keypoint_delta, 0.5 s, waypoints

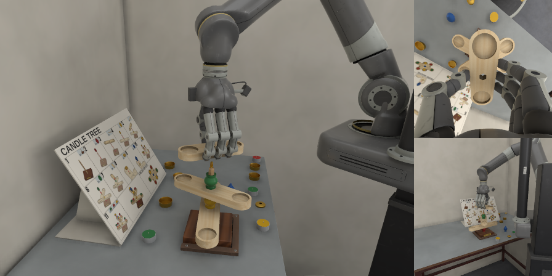R 21 275 695, 0 100 0, 39 0 -92, 51, tips 0 -38 176, 30 36 178, 0 36 178, -30 37 178. Base. Camera 544, 1 34 94, 100 -3 0

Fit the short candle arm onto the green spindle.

R500514499506500484494500512t500509498i500494499m500495499r500495499 B501500501
